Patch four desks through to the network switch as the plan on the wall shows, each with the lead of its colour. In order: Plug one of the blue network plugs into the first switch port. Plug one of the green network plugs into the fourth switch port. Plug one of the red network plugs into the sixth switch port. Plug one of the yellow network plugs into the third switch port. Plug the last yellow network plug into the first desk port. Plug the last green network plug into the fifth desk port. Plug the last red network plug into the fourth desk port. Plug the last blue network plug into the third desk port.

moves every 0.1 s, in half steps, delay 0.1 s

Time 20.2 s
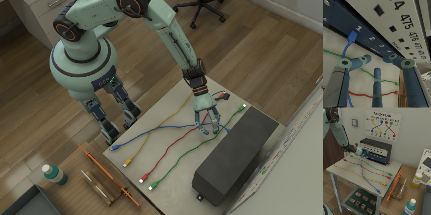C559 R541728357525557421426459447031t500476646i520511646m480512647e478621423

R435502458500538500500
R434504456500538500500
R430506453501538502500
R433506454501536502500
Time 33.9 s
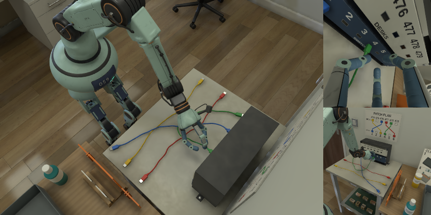C559 R530729342542552426436458435031t500476646i520511646m479512646e469619411

R451496492503540501500
R449500491503538501500
R443502489503538503500
R442504485503540503500
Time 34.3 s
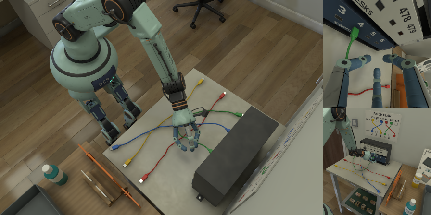C559 R518728340520554418421459454031t500476646i520512646m479512646e470618413

R441506484503540501500
R442508481501538502500
R442510481503538501500
R444512480503538501500
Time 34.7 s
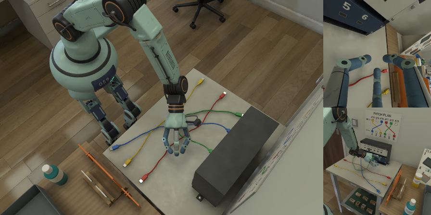C559 R505730337496556417412459477031t500476646i520512646m479512646e470619412

R447514481503538501500
R451516482503538501500
R453516481503538501500
R458518483502538499500
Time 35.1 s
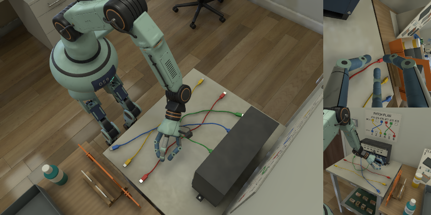C559 R493733333473558423409460502031t500476646i520512646m479512646e470623409

R464520482502538499500
R471520484504536498500
R481520486504532498500
R487516490502526499500
